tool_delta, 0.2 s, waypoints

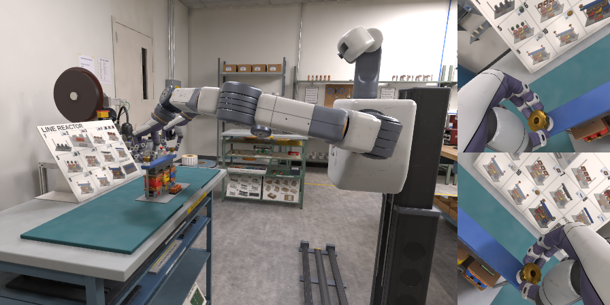R -232 194 1169, 1 100 0, -100 1 4, 20, tips 15 30 124, 25 64 126, 6 66 125, -10 40 62, -21 40 56. L -279 193 963, 1 100 -2, 99 -1 -13, 20, tips 16 -29 124, 23 -65 126, 5 -63 125, -10 -40 62, -21 -40 56. Base. Camera 1223, 0 18 98, 100 -2 0

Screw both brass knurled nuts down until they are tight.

R499500499500501553486t504529489i497483494m499483492r500500497l500500498 L501501500501501552485t502471488i498518494m500514494r500500497l501499498 B500500500
